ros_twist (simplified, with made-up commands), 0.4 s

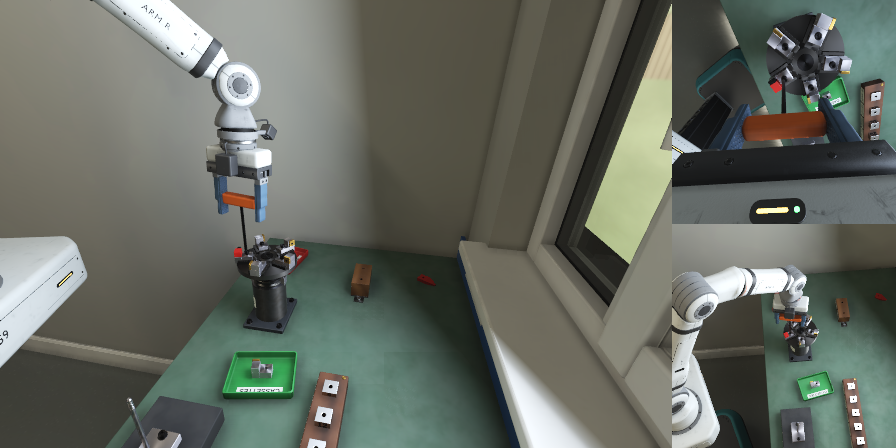R 516 128 261, -5 -7 -100, 88 -48 -1, 75. Base. Camera 624 -466 514, 12 89 -43, 99 -12 2

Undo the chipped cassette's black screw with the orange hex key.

twist: {linear: {x: -0.001, y: 0.002, z: 0.001}, angular: {x: 0.00, y: 0.02, z: -2.02}}
gripper: {position: 0.066}
cmd_vel: {linear: {x: 0.000, y: 0.000}, angular: {z: 0.000}}
